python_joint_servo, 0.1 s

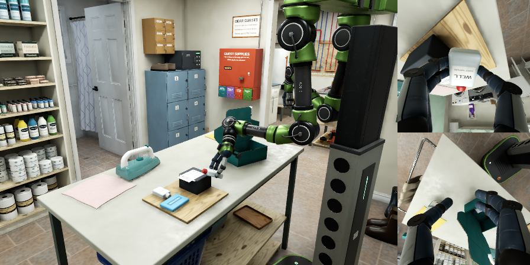R joints 10 1 131 -16 -95 -162, 460 -320 326, 0 0 -100, -82 57 0, 40, tips 0 -29 146, 12 28 146, -12 28 146. L joints 16 -16 106 -51 -108 -41, 301 425 124, 10 46 -88, -90 43 12, 45, tips 0 31 145, 12 -31 147, -12 -31 146. Torso joints 841. Base. Camera -554 1192 671, 75 -59 -29, -61 -79 0
right.servo_j([0.179, 0.024, 2.278, -0.274, -1.650, -2.830])
right.gripper.move(0.040)
right.move_thumb(0.000, -0.029, 0.146)
right.move_index(0.012, 0.028, 0.146)
right.move_middle(-0.012, 0.028, 0.146)
left.servo_j([0.271, -0.287, 1.853, -0.886, -1.890, -0.717])
left.gripper.move(0.045)
left.move_thumb(0.000, 0.031, 0.145)
left.move_index(0.012, -0.031, 0.147)
left.move_middle(-0.012, -0.031, 0.146)
torso.move(0.841)
base.move(0.000, 0.000, 0.000)

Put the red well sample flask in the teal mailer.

right.servo_j([0.180, 0.025, 2.277, -0.273, -1.649, -2.829])
left.servo_j([0.034, -0.315, 1.924, -0.918, -1.875, -0.725])
left.gripper.move(0.030)
left.move_thumb(0.000, 0.017, 0.142)
left.move_index(0.012, -0.019, 0.144)
left.move_middle(-0.012, -0.020, 0.144)
